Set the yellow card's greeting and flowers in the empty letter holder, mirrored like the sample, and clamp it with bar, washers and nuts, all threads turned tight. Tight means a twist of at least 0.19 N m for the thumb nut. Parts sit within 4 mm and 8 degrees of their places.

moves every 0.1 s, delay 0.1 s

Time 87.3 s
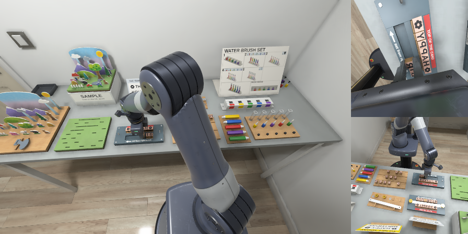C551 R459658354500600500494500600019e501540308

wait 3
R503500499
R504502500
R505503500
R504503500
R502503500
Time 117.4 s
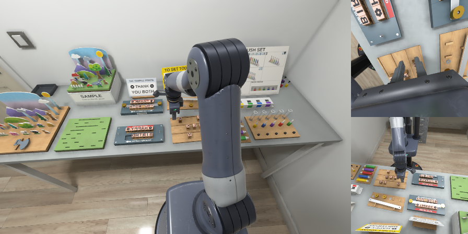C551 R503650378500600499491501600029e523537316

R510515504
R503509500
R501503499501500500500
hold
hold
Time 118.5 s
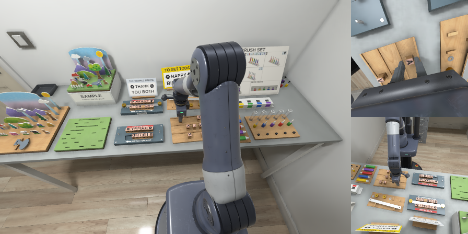C551 R509660381500600500491500600029e524541322

R501507499
R500504500
hold
R501500499
R501499499500500500471
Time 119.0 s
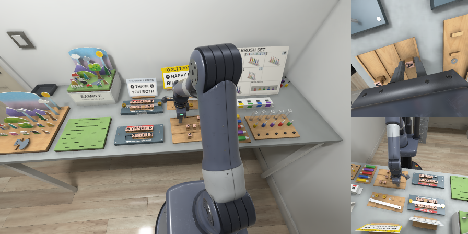C551 R509663381500600500491500600029e524543324

hold
hold
hold
hold
hold
R501487499
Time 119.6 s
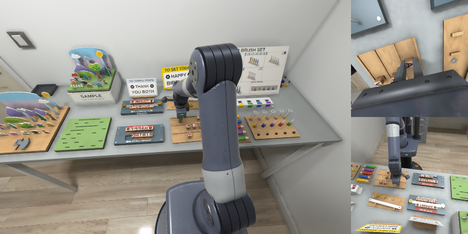C551 R510663381500600500491500600019e524542324

R499474499
R491468496
R481468491
R468476485
R458485481500501500500
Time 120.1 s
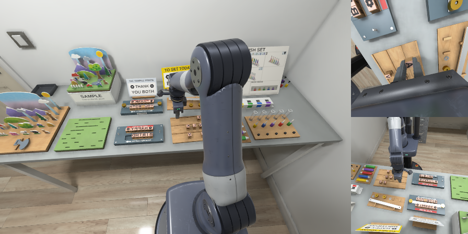C551 R503649379500600500491500600019e523537317

R453492479
R452494479
R453496479
R453497478500501501500
R453499478
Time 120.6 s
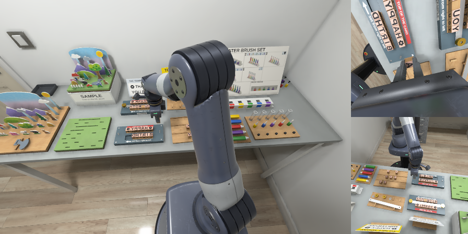C551 R477646368501600500492500600019e514536310

R453500479
R452501480
R453503480499501500500
R455507480
R459511481500501501500
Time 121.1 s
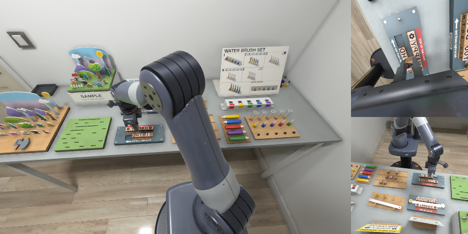C551 R451647357501600500494500600019e501539307

R475516488
R489520494
R498519498
R501514499
R502507500
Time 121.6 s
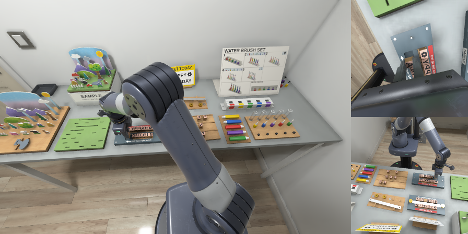C551 R441657352500600500495500600019e492545308

R502502500
hold
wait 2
R503500500
R505501500
R506502501
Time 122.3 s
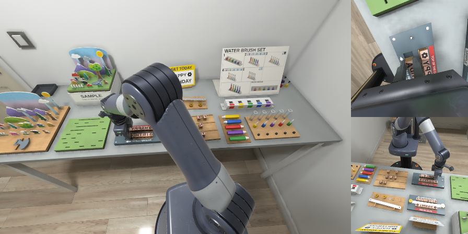C551 R441658352500600500495500600019e491546308

R504503500
R502504500
R502504500
R502504500
R502504500
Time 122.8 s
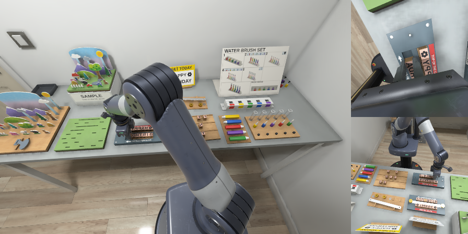C551 R443660353500600500495500600019e492546309

R502503500
hold
hold
R501500500500500500510
hold
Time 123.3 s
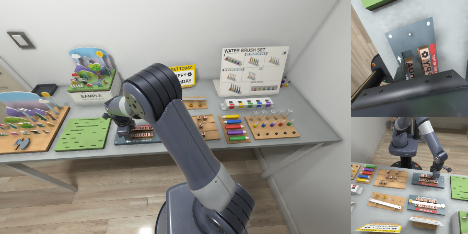C551 R443662353500600500494500600019e491547310

hold
R501499499
R501498499
R502489499
R504479499
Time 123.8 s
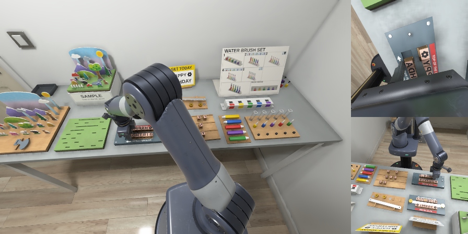C551 R443661353500600500494500600029e491547310

R517476500
R535479501
R546484502500499500500
R550489502
R551492502
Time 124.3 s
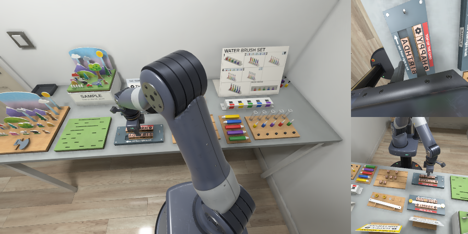C551 R459651353500600500494500600029e502538306

R551494502
R552495501
R552496502500499500500
R552497502
R551498502
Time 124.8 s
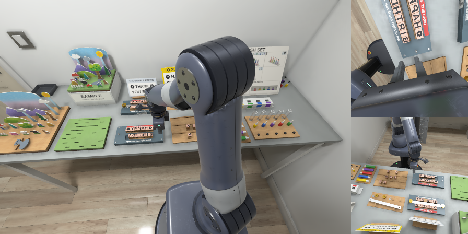C551 R486648354499600500493500600029e517531302

R551499502
R552500502500499499500
R551501502
R551501502
R551502502
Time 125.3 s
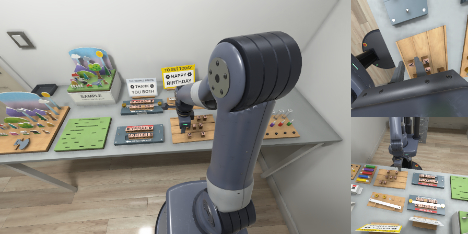C551 R514648355499600500492500600029e529528299

R551504502
R544509502501499499500
R537514502
R524515501
R510514500
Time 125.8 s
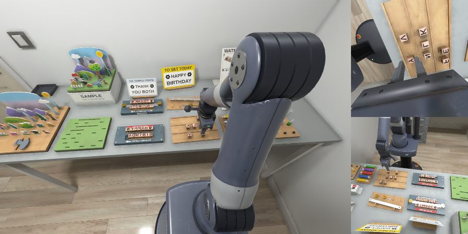C551 R538653356500600500491500600029e537528302

R501508500
R500503500500500500500
hold
hold
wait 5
R500506500
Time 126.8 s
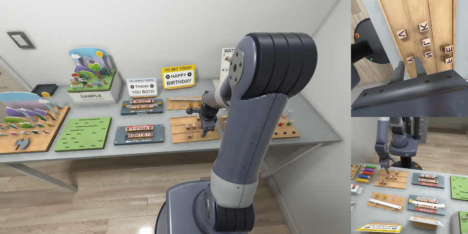C551 R539656356500600500491500600029e538529305

R501513500
R502515500
R501512500
R500509499
R500505499
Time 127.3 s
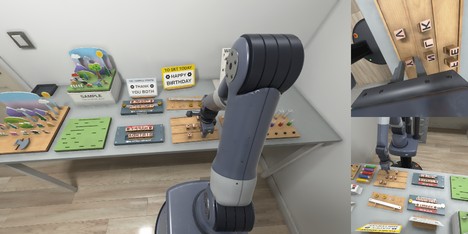C551 R539662357500600500491500600029e539532310

hold
hold
R501500499500500500471
hold
hold
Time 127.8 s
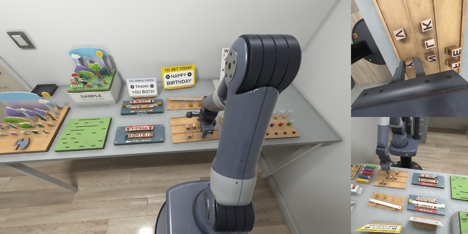C551 R539663356500600500491500600021e539532311

hold
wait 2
R500487500
R498474500
R488468499
R475470498
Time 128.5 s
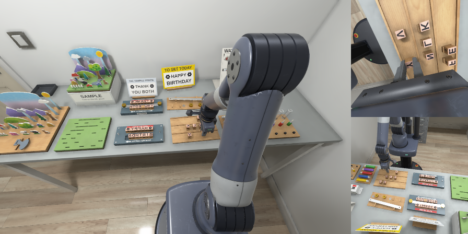C551 R539658356500600500491500600019e538530306

R461478497
R451487497
R447492497500501501500
R446494497500501501500
R446496497
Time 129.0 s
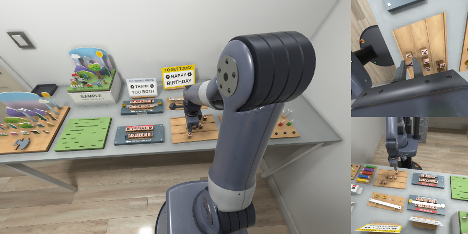C551 R517647356500600500491500600019e531527298

R447497497
R447498497500501501500
R446499497
R446499497
R446500497
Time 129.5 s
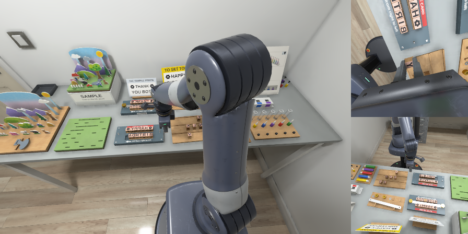C551 R487646354500600500493500600019e519529300

R447501497500501500500
R447501497
R446502497
R448504497
R449507497500501501500
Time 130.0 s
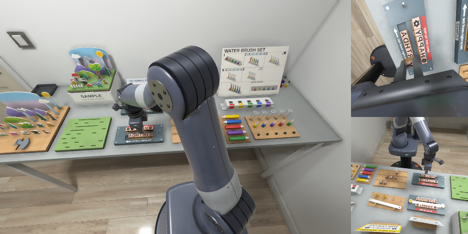C551 R457646353501600500494500600019e504536303

R452509498
R467515499
R484519499
R496519499
R501515499
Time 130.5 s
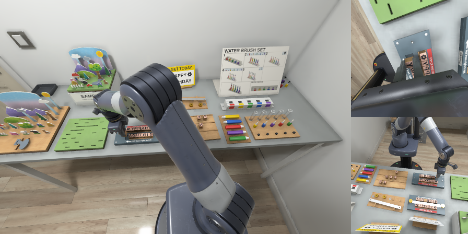C551 R437654352501600500495500600019e490546307

R502508500
hold
hold
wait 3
R502499499
hold
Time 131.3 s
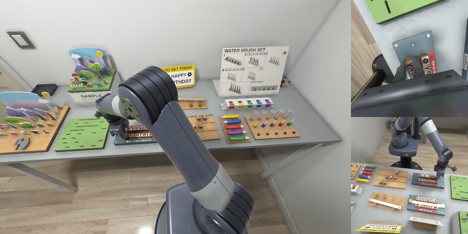C551 R437658352500600500494500600019e489548308

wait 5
R502500500
R503502500
R505503500
R504504500
R502504500
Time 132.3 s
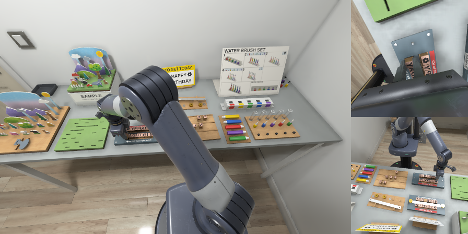C551 R438659352500600500494500600019e489547309

R501504499
R501504499
R501504499
R501503500
R501502500
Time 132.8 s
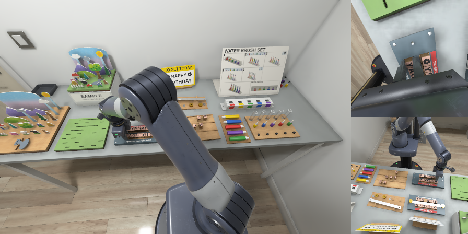C551 R438661352500600500494500600019e489548309

hold
hold
R501500499500500500510
hold
hold
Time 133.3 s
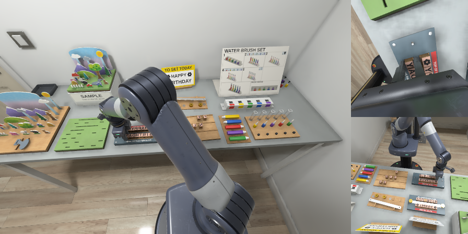C551 R438662352500600500494500600028e488549310

hold
R501494500
R502482501
R510475506
R526478516500501500503
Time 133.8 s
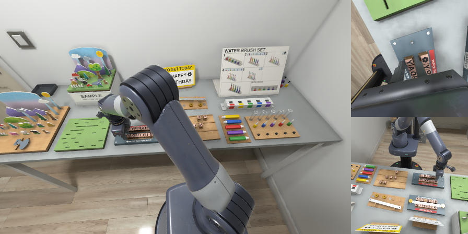C551 R439657353500600500494500600029e490547309

R539484526
R544488530500501500500
R545492530500501500500
R544494529500501500500
R545495530500501500500
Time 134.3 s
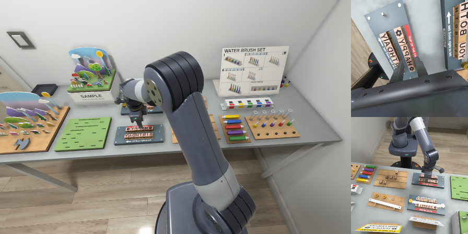C551 R460650367500600500496500600032e502542312

R546495530500501500500
R545496530
R545497531501501500500
R544497530501502499500
R545498529
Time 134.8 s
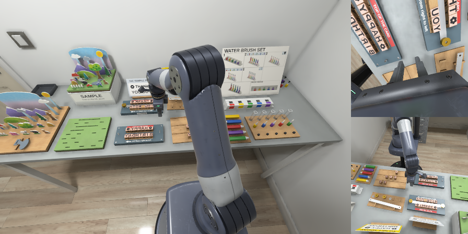C551 R484649384499600500498500600032e513541319

R546498530500501500500
R545499530500501500500
R545499531
R545500530500501500500
R546500530
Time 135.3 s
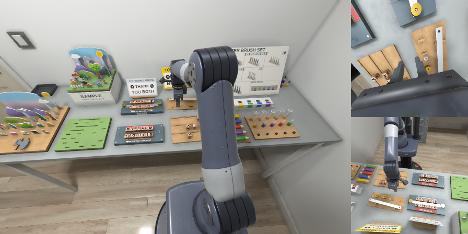C551 R509648400500600500500500600032e524545328

R545501530501501500500
R544502529501501499500
R545503530500501499500
R544505529500501500500
R540509527501501500500
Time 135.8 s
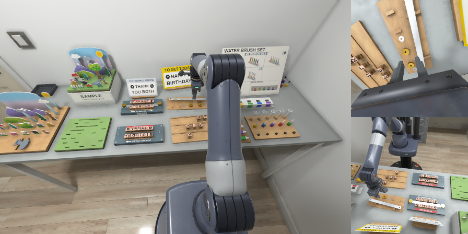C551 R534650417500600499502501600032e535555338

R531511520501501500500
R517513511
R506511504
R501506500
hold
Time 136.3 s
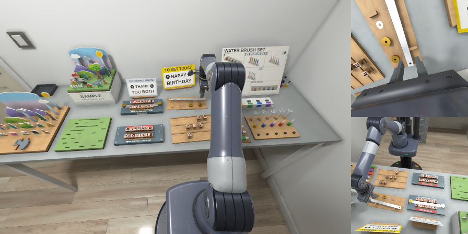C551 R545656424500600500503500600032e541565345

hold
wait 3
R499499499
hold
hold
hold
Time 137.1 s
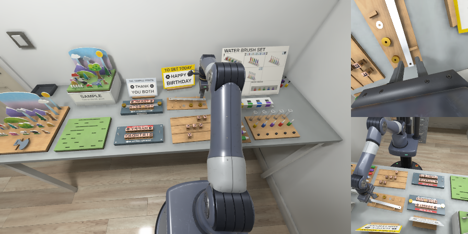C551 R545656424500600500503500600032e541565345

R500508497500501500500
R500517495
R500518496500501500500
R500513498
R500508498
R500504499
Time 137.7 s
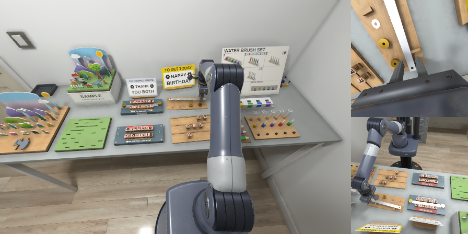C551 R545663423500600500505500600032e541567346

hold
R500500500
R500500499500500500468
hold
R501499499
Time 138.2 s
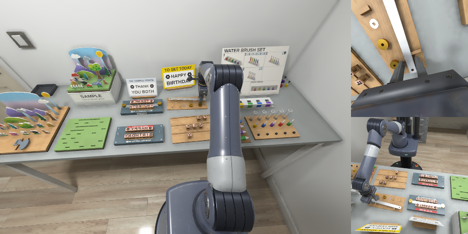C551 R544665423500600500505500600026e541568347

hold
hold
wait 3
R500487499
R498475497
R488470488
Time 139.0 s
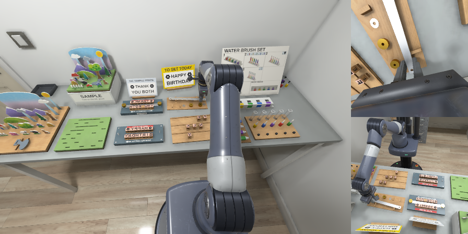C551 R545663423500600500505500600019e541567346

R478472478
R469480470
R465488465
R463493463499499500500
R463494463500498501500
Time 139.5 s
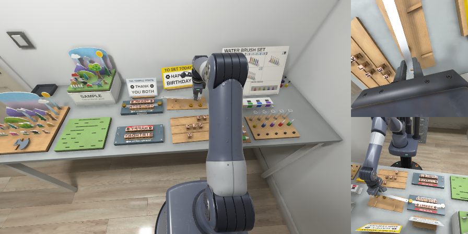C551 R532651411500600500505500600019e535552336

R463495463500498501500
R463495463499498501500
R463496463499498501500
R463497464500498501500
R463498464500498501500
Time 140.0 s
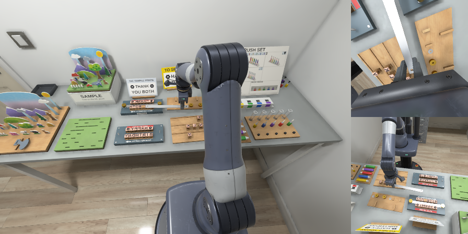C551 R511648392500600500501500600019e526541323

R463499464500498501500
R463500464500498501500
R464501464500498501500
R464504464500498501500
R465506466499498501500
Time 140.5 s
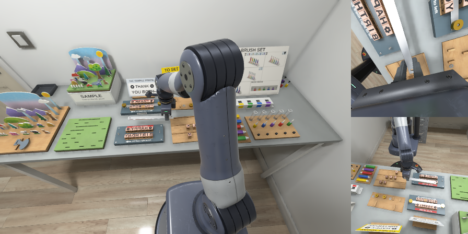C551 R490649372499600500497500600019e518536312

R471510472
R480513480500499501500
R490514489
R497513496
R501508499
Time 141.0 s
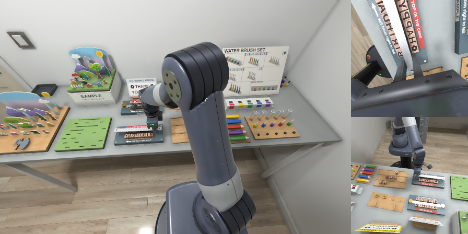C551 R476655359498600500494500600019e511536309

hold
R501499499
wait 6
R501499500
R501500501
R501501503499499500500
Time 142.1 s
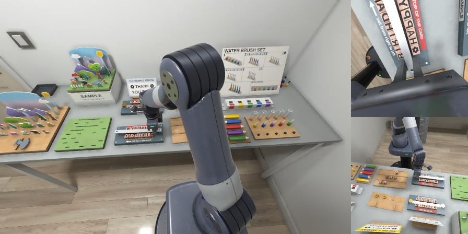C551 R475657359498600500494500600019e510537310

R501502502
R501504501500500500500
R501504500
R501504499
R501505499
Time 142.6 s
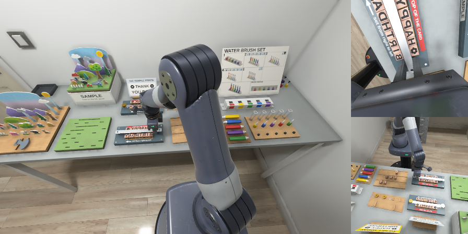C551 R476659360499600499494501600019e509538311

R501499500
R501499499
hold
hold
hold
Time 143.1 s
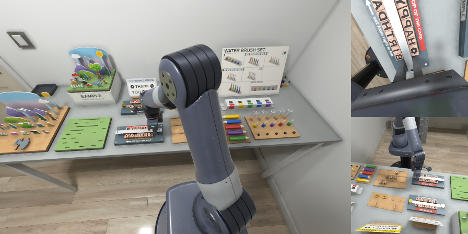C551 R476659360499600499494501600019e509538311

hold
R500499499500500499500
R499499499
R499499499501500499500
hold
hold
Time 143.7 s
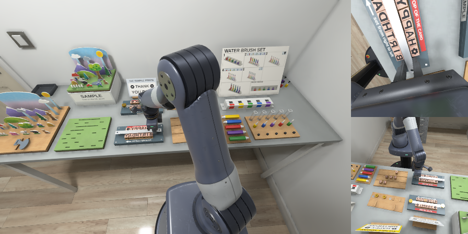C551 R475659360500600500494500600019e508538311

hold
hold
R502499500
hold
R502499500
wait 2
